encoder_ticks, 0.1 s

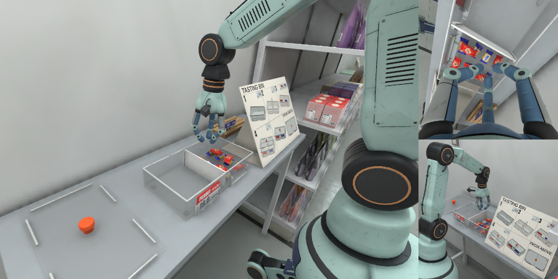R joints 3 -1 116 2 53 5, 372 -15 130, 1 2 -100, 99 -17 1, 20, tips 0 -18 146, 15 9 147, -15 9 146. Torso joints 151. Base. Camera 104 464 413, 42 -78 -47, -85 -52 8
2085,2042,3367,2075,2646,2108,20,0,-18,146,15,9,147,-15,9,146,151,0,0,2048

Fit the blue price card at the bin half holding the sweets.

2163,2108,3282,2086,2665,2032,20,0,-18,146,15,9,147,-15,9,146,151,0,0,2048
